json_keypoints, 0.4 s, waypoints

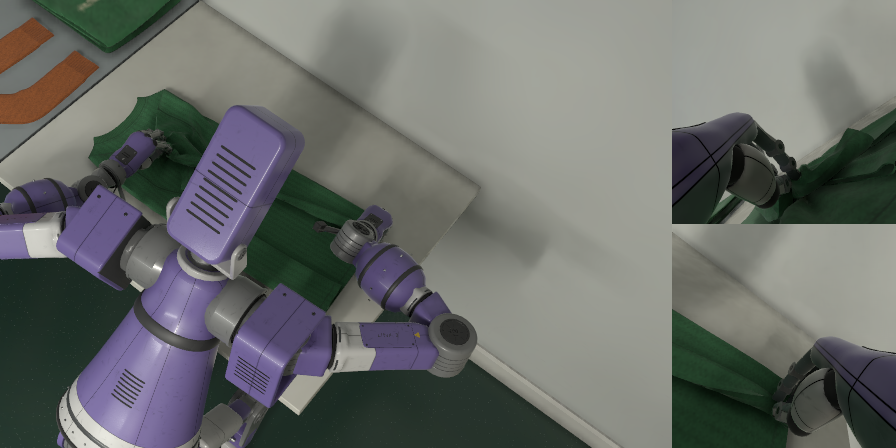R 504 -153 826, 16 0 -99, 99 0 16, 0, tips 17 44 122, 22 58 126, 4 58 125, -12 52 122. L 397 350 840, 73 -4 -68, -68 4 -73, 0, tips 15 -49 121, 27 -51 125, 3 -54 125, -12 -49 122. Base. Camera -432 -456 2507, 47 19 -86, 55 -83 11
{"right": {"points": [485.1, -153.2, 944.5, 494.5, -153.0, 824.4, 514.2, -153.1, 827.6], "thumb": [16.6, 44.0, 121.9], "index": [21.6, 58.3, 125.7], "middle": [3.9, 57.5, 124.8], "ring": [-12.5, 52.4, 121.8]}, "left": {"points": [308.9, 355.1, 921.9, 389.9, 350.8, 833.0, 403.5, 350.0, 847.6], "thumb": [14.6, -49.0, 120.7], "index": [27.1, -51.4, 124.9], "middle": [2.8, -54.4, 124.7], "ring": [-12.2, -48.9, 121.9]}, "base": [0.0, 0.0, 0.000]}

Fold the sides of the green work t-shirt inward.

{"right": {"points": [486.9, -153.9, 945.3, 493.1, -153.8, 825.0, 512.9, -153.9, 827.7], "thumb": [18.9, 66.9, 109.9], "index": [19.6, 40.0, 118.2], "middle": [4.4, 49.0, 120.9], "ring": [-12.5, 53.0, 121.8]}, "left": {"points": [297.3, 356.1, 923.2, 378.8, 351.6, 834.7, 392.3, 350.8, 849.4], "thumb": [18.9, -68.3, 110.7], "index": [20.2, -37.7, 118.6], "middle": [4.2, -46.1, 120.6]}, "base": [-0.2, 0.1, 0.000]}
